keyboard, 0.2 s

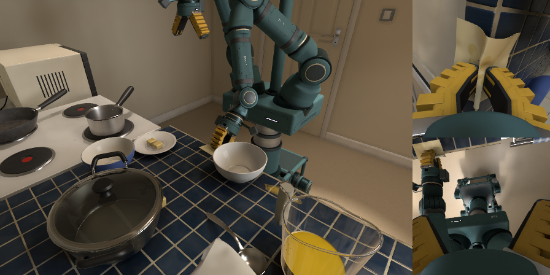R -57 121 849, 0 100 0, -72 0 70, 87. L 30 454 685, -50 70 -51, -49 -71 -50, 8. Camera 456, -1 51 86, 100 2 0

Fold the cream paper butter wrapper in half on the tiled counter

L> r1 w1 x1
